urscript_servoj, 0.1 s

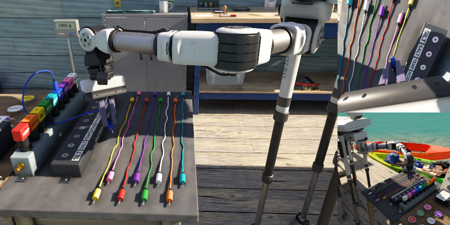R joints -35 95 93 83 -89 -97 31, 813 -26 87, -3 20 -98, 98 19 1, 13. Torso joints 627. Base. Camera 862 699 479, -26 -85 -46, -95 30 -1
servoj([-0.6060, 1.6584, 1.6224, 1.4554, -1.5530, -1.6995, 0.5358])
rq_move(226)
set_torso([0.627])
set_base([0.000, 0.000, 0.0000])

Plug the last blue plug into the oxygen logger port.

servoj([-0.6362, 1.6284, 1.5385, 1.5648, -1.6134, -1.6388, 0.2713])
rq_move(240)
set_base([0.000, 0.000, -0.0001])
